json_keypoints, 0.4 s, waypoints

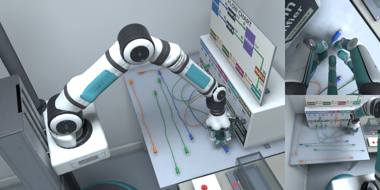R 634 -106 55, 9 -22 -97, -97 22 -14, 23, tips 0 -20 146, 18 -6 146, 12 16 146, -12 16 147, -19 -6 146. Camera 163 -771 1170, 16 68 -72, 94 -33 -10
{"arm": {"points": [623.3, -79.4, 171.9, 654.6, -110.9, 58.4, 612.8, -101.6, 52.5], "thumb": [0.0, -19.6, 146.3], "index": [18.5, -6.1, 146.2], "middle": [11.7, 15.6, 146.3], "ring": [-11.8, 15.8, 146.5], "little": [-18.7, -5.9, 146.2]}}

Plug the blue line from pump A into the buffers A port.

{"arm": {"points": [629.5, -104.0, 146.2, 660.4, -132.8, 31.8, 618.7, -122.9, 26.2], "thumb": [0.0, -19.6, 146.4], "index": [18.8, -6.1, 146.3], "middle": [11.4, 15.0, 146.2], "ring": [-11.9, 15.9, 146.6], "little": [-19.0, -5.9, 146.3]}}
